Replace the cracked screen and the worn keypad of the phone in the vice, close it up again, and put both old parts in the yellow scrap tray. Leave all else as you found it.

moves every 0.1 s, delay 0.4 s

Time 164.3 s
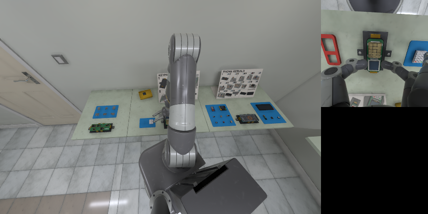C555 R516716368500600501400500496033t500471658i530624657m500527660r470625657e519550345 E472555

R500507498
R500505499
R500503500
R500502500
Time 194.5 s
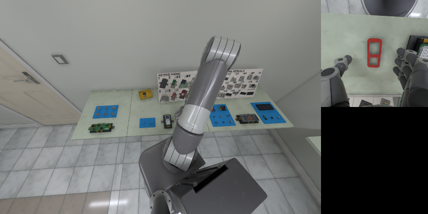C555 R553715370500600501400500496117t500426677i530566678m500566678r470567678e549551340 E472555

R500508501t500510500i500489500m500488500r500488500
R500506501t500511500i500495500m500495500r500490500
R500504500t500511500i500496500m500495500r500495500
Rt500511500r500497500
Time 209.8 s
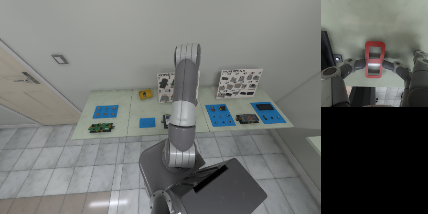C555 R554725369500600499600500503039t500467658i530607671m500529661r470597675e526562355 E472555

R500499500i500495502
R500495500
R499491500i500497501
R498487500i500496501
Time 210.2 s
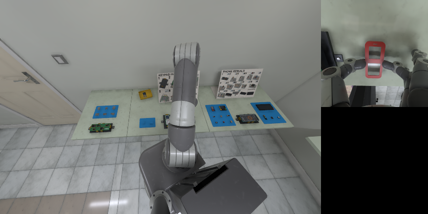C555 R554725369500600499600500503039t500467658i530602673m500529661r470594676e526561355 E472555

R496484500
R494481500
R489482499
R482485500
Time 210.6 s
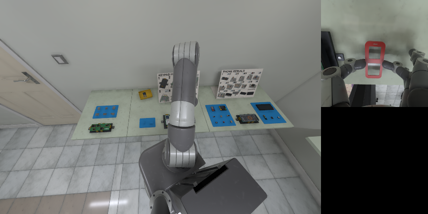C555 R554722369500600499600500503039t500467658i530597675m500529661r470594676e523559353 E472555

R477491500
R474496498
R473498498500499500500
R473499498
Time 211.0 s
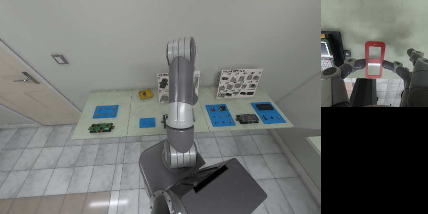C555 R550714369500600500600500503039t500467658i530594676m500529661r470594676e516553348 E472555

R474500498
R474500498
R473500498500499501500
R472500498
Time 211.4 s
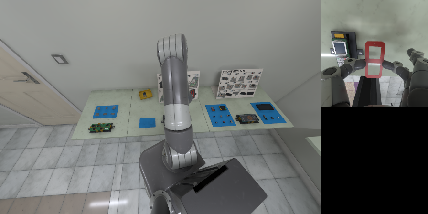C555 R539712369501600500600499504039t500467658i530594676m500529661r470594676e508551345 E472555

R473501499
R476502499
R482505499
R489508499
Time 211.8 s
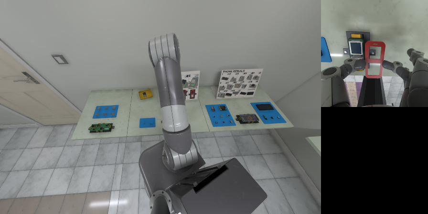C555 R527712368500600500600500504039t500467658i530594676m500529661r470594676e501550343 E472555

R495510500
R499509500
R500506500
R500504500
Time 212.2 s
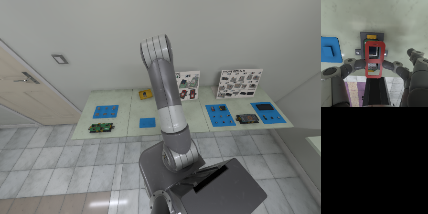C555 R518714367500600500600500505039t500467658i530594676m500529661r470594676e496552343 E472555

R501503500
hold
hold
hold
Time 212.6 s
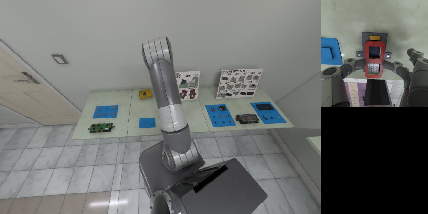C555 R517717367500600500600500505039t500467658i530594676m500529661r470594676e498554345 E472555

R499499500
R498499500
R497500500
R498501500
R499501500
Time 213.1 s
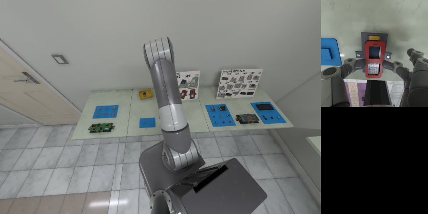C555 R517718367500600500600500505039t500467658i530594676m500529661r470594676e498554346 E472555

hold
hold
R500501500
hold
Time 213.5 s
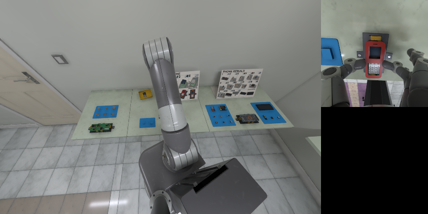C555 R516718367500600500600500505039t500467658i530594676m500529661r470594676e497554346 E472555

R501501500
hold
R500501499
hold
R500500500
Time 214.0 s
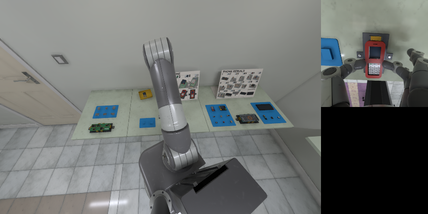C555 R516718367500600500600500505039t500467658i530594676m500529661r470594676e498554346 E472555

hold
hold
hold
hold
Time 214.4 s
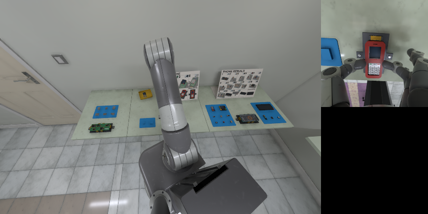C555 R516719367500600500600500505039t500467658i530594676m500529661r470594676e498554346 E472555

hold
R500499501
R501499501
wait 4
R500501499
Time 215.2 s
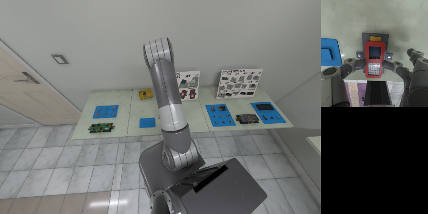C555 R516719368500600500600500505039t500467658i530594676m500529661r470594676e498554346 E472555

hold
R500502500
hold
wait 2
R501500500
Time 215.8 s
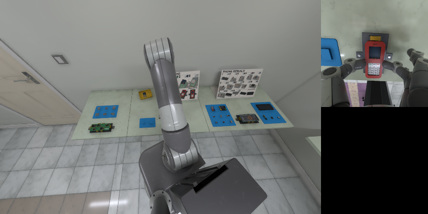C555 R516719367500600500600500505039t500467658i530594676m500529661r470594676e498555346 E472555

R501501500
R500502500
R500502500
R500503500
hold
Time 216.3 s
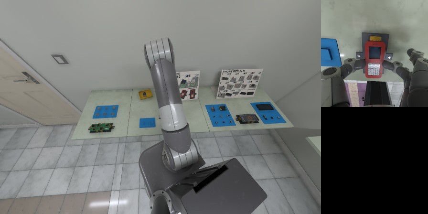C555 R517719367500600500600500505039t500467658i530594676m500529661r470594676e499555347 E472555

R501503500
hold
hold
R500504500
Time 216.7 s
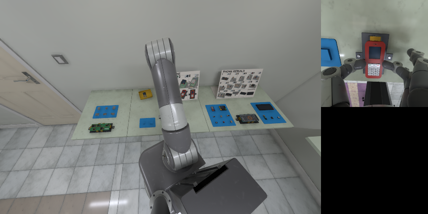C555 R517720368500600500600500505039t500467658i530594676m500529660r470594676e499555347 E472555

R500505500
R500506500
R500506500
R500506500
hold
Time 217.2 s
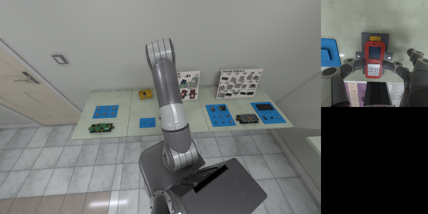C555 R517720368500600500600500505039t500467658i530594676m500529660r470594676e500555348 E472555

hold
R501504500
R501502499
R501500499
R500499499
R500498499
R500498500
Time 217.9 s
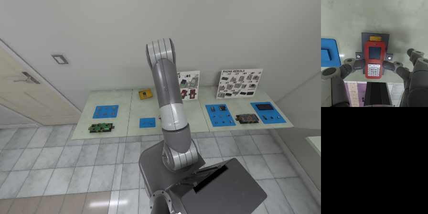C555 R517720368500600500600500505039t500467658i530594676m500529659r470594676e500555347 E472555

R500498500
hold
hold
R500498500
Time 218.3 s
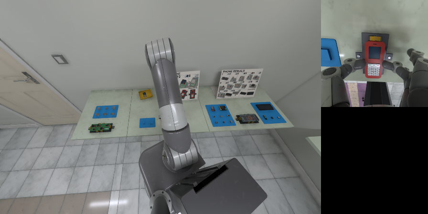C555 R517720367500600500600500505039t500467659i530594676m500529660r470594676e499555347 E472555

R500497500
hold
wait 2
Rt500503499m500495498
Rt500501500m500499500
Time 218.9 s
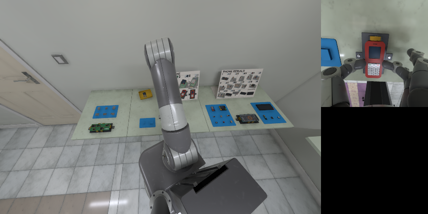C555 R517719367500600500600500505039t500467659i530594676m500529661r470594676e498555346 E472555

Rt500498500m500502500
Rt500497500m500503500
Rt500495500m500505500
Rt500498499i500513494r500513494
Ri500520489m500502499r500520489
Rt500501499r500517490
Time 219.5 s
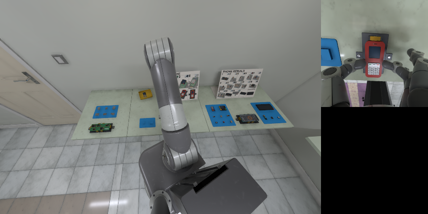C555 R517719368500600500600500505041t500466659i530594676m500530661r470594676e498554346 E472555

Ri500518488r500516489
Ri500513491r500511492
R500499500i500509493r500509494
R500497500i500504497r500506495
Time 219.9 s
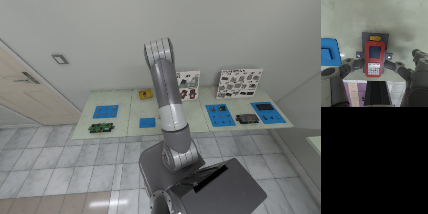C555 R517719367500600500600500505046t500464658i530610667m500533661r470610668e498554346 E472555

R500494500i500502498
R501490500r500502498
R500486500
R500482500
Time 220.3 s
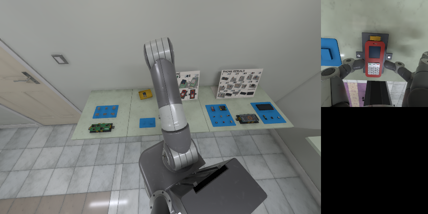C555 R517718367500600500600500505046t500464658i530622659m500533660r470623659e498554346 E472555

R500481500
R500483500
R500489500
R500495500
